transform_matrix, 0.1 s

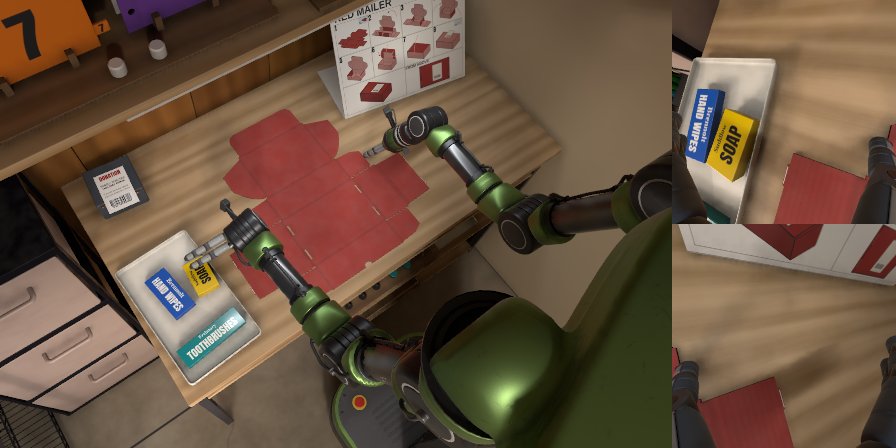R 643 -289 862, 38 -44 -81, -19 -90 40, 126, tips 0 -97 132, 12 102 129, -12 102 129. L 647 282 862, 38 44 -82, 19 -90 -39, 126, tips 0 97 132, 12 -102 129, -12 -102 129. Base. Camera 122 432 2094, 30 -31 -90, -59 -80 8
right matrix: 0.905 -0.195 0.379 0.643 -0.008 -0.897 -0.441 -0.289 0.426 0.396 -0.814 0.862; gripper: 0.126; thumb: 0.000 -0.097 0.132; index: 0.012 0.102 0.129; middle: -0.012 0.102 0.129
left matrix: 0.906 0.186 0.381 0.647 0.001 -0.900 0.436 0.282 0.424 -0.394 -0.816 0.862; gripper: 0.126; thumb: 0.000 0.097 0.132; index: 0.012 -0.102 0.129; middle: -0.012 -0.102 0.129
base: 0.000 0.000 0.000

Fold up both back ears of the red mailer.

right matrix: 0.905 -0.194 0.379 0.643 -0.007 -0.897 -0.442 -0.284 0.425 0.397 -0.813 0.877; thumb: 0.000 -0.106 0.124; index: 0.012 0.102 0.128; middle: -0.012 0.102 0.128
left matrix: 0.906 0.177 0.383 0.647 -0.007 -0.902 0.433 0.277 0.422 -0.395 -0.816 0.877; thumb: 0.000 0.106 0.124
